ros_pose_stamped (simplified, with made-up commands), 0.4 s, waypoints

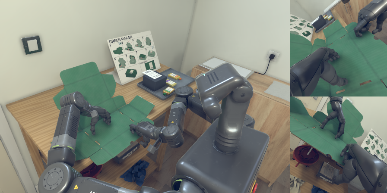R 412 -47 848, 41 0 -91, 91 0 41, 30, tips 16 16 107, 16 78 107, 6 43 75, -10 40 66, -22 39 60. L 562 41 877, -9 -3 -100, -7 100 -2, 75, tips 15 0 124, 21 -90 126, 4 -92 125, -12 -93 122, -28 -94 107. Base. Camera 10 451 1531, 50 -66 -56, -75 -65 9
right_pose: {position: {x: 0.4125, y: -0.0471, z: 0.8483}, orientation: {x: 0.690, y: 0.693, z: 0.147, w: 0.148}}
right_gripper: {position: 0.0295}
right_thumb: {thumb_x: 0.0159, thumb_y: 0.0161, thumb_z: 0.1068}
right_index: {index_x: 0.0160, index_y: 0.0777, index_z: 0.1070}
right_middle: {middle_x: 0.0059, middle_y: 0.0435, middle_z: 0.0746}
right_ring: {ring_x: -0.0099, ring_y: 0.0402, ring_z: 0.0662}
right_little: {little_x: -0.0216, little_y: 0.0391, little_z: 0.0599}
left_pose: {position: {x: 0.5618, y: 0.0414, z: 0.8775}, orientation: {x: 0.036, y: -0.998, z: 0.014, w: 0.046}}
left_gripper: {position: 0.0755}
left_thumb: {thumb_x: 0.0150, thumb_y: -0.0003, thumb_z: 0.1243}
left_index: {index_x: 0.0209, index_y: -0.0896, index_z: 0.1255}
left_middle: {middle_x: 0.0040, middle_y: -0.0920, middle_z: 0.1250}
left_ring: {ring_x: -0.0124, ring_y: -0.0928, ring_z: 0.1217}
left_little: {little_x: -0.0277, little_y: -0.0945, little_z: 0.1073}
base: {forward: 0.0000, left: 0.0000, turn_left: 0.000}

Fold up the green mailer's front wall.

right_pose: {position: {x: 0.4344, y: -0.0486, z: 0.8483}, orientation: {x: 0.690, y: 0.693, z: 0.147, w: 0.148}}
right_gripper: {position: 0.0293}
right_thumb: {thumb_x: 0.0158, thumb_y: 0.0165, thumb_z: 0.1063}
right_index: {index_x: 0.0159, index_y: 0.0774, index_z: 0.1075}
right_middle: {middle_x: 0.0059, middle_y: 0.0435, middle_z: 0.0747}
right_ring: {ring_x: -0.0099, ring_y: 0.0399, ring_z: 0.0666}
right_little: {little_x: -0.0214, little_y: 0.0391, little_z: 0.0600}
left_pose: {position: {x: 0.5606, y: 0.0421, z: 0.8667}, orientation: {x: 0.035, y: -0.998, z: 0.012, w: 0.053}}
left_gripper: {position: 0.0607}
left_thumb: {thumb_x: 0.0150, thumb_y: -0.0046, thumb_z: 0.1245}
left_index: {index_x: 0.0209, index_y: -0.0899, index_z: 0.1250}
left_middle: {middle_x: 0.0040, middle_y: -0.0912, middle_z: 0.1249}
left_ring: {ring_x: -0.0124, ring_y: -0.0926, ring_z: 0.1217}
left_little: {little_x: -0.0279, little_y: -0.0951, little_z: 0.1071}
